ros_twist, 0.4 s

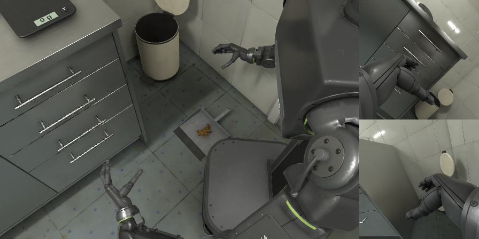R 211 -425 559, 83 40 -37, 50 -85 19, 70, tips 13 -2 104, 18 81 106, 3 81 105, -10 81 102, -24 82 89. L 485 109 661, -16 -99 2, -97 16 -16, 81, tips 13 10 103, 18 -89 104, 3 -89 105, -11 -90 102, -24 -88 86. Camera 287 360 1432, 6 -48 -87, -100 -10 -1

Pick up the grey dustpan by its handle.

right_twist: {linear: {x: -0.069, y: -0.028, z: -0.050}, angular: {x: -0.43, y: 0.50, z: 0.17}}
right_gripper: {position: 0.070}
right_thumb: {thumb_x: 0.000, thumb_y: 0.000, thumb_z: 0.000}
right_index: {index_x: 0.000, index_y: 0.000, index_z: 0.000}
right_middle: {middle_x: 0.000, middle_y: 0.000, middle_z: 0.000}
right_ring: {ring_x: 0.000, ring_y: 0.000, ring_z: 0.000}
right_little: {little_x: 0.000, little_y: 0.000, little_z: 0.000}
left_twist: {linear: {x: 0.000, y: 0.000, z: 0.000}, angular: {x: 0.00, y: 0.00, z: 0.00}}
left_gripper: {position: 0.081}
left_thumb: {thumb_x: 0.000, thumb_y: 0.000, thumb_z: 0.000}
left_index: {index_x: 0.000, index_y: 0.000, index_z: 0.000}
left_middle: {middle_x: 0.000, middle_y: 0.000, middle_z: 0.000}
left_ring: {ring_x: 0.000, ring_y: 0.000, ring_z: 0.000}
left_little: {little_x: 0.000, little_y: 0.000, little_z: 0.000}
